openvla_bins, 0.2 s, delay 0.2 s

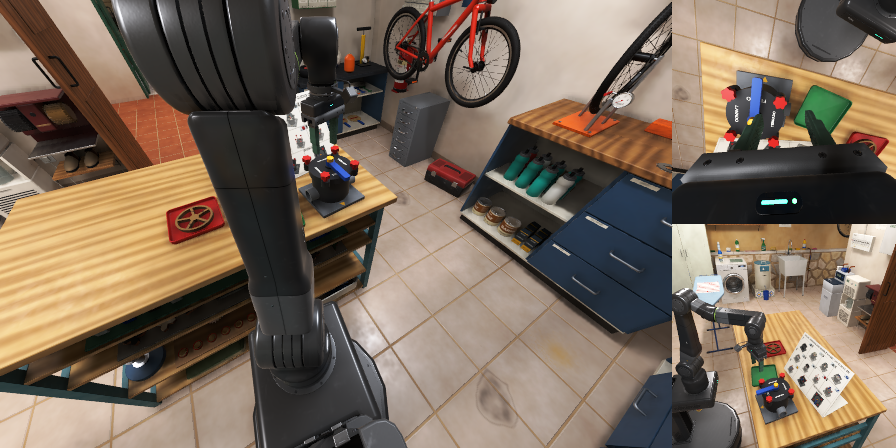R -31 -223 624, 0 67 74, -65 56 -51, 59. Base. Camera 586, 0 -67 -74

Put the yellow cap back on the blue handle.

done
